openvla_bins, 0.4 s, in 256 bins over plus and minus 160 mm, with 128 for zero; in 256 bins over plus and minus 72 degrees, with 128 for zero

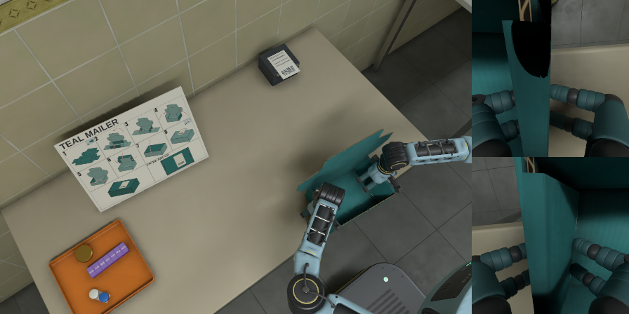R 479 84 1398, 1 40 92, -87 46 -19, 34, tips 19 -18 109, 19 32 116, -19 32 116, -19 -20 109. L 276 199 1364, 0 40 92, -86 47 -20, 4, tips 19 4 107, 19 -16 107, -19 -17 107, -19 4 107. Base. Camera 1331, -1 -40 -92

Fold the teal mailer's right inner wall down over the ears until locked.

129 128 129 128 128 128 75 128 127 128 128 128 128 128 128 128 128 133 128 128 128 128 128 128 128 0 128 128 128 128 128 128 128 128 128 128 128 128 128 128 128
